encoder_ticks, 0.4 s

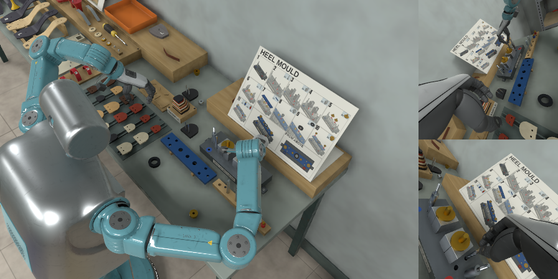R joints 98 55 -72 101 70 -64 28, 628 -244 128, 9 3 -100, 94 34 9, 0, tips 16 38 124, 24 50 125, 7 56 125. L joints 123 59 -75 132 91 -80 47, 441 165 223, 0 0 -100, -87 50 0, 44, tips 15 -17 124, 24 -76 125, 7 -76 125. Torso joints 173. Base. Camera 2 -719 1176, 41 48 -78, 75 -66 -1
3163,2674,1223,3198,2840,1315,2361,0,16,38,124,24,50,125,7,56,125,3445,2720,1196,3553,3084,1139,2584,44,15,-17,124,24,-76,125,7,-76,125,173,0,0,2048

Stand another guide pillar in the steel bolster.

3154,2676,1221,3201,2833,1323,2363,0,15,45,122,23,49,124,6,50,123,3445,2720,1196,3553,3084,1138,2584,44,15,-17,125,24,-76,125,7,-76,125,173,0,0,2048
